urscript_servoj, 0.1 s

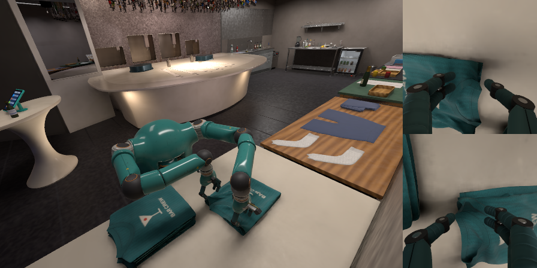R joints 123 32 -73 99 98 -85 -9, 419 92 83, -2 11 -99, -21 97 12, 52, tips 0 -35 145, 12 34 147, -12 34 146. L joints 125 46 -88 69 -80 93 -28, 612 132 80, -3 13 -99, 22 -97 -13, 52, tips 0 35 146, 12 -34 147, -12 -34 147. Torso joints 361. Base. Camera 990 -242 788, -77 41 -48, 50 86 -6
servoj([2.1390, 0.5589, -1.2748, 1.7201, 1.7066, -1.4907, -0.1534]) # right
rq_move(150) # right
set_thumb([0.000, -0.035, 0.145]) # right
set_index([0.012, 0.034, 0.147]) # right
set_middle([-0.012, 0.034, 0.146]) # right
servoj([2.1808, 0.8013, -1.5360, 1.2015, -1.3881, 1.6215, -0.4917]) # left
rq_move(150) # left
set_thumb([0.000, 0.035, 0.146]) # left
set_index([0.012, -0.034, 0.147]) # left
set_middle([-0.012, -0.034, 0.147]) # left
set_torso([0.361])
set_base([0.000, 0.000, 0.0000])

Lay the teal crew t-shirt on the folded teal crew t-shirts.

servoj([2.1046, 0.5444, -1.2973, 1.7233, 1.6644, -1.4631, -0.1488]) # right
set_index([0.012, 0.034, 0.146]) # right
servoj([2.1461, 0.8040, -1.5435, 1.2212, -1.4077, 1.5855, -0.4821]) # left
rq_move(151) # left
set_thumb([0.000, 0.035, 0.145]) # left
set_index([0.012, -0.033, 0.147]) # left
set_middle([-0.012, -0.034, 0.146]) # left
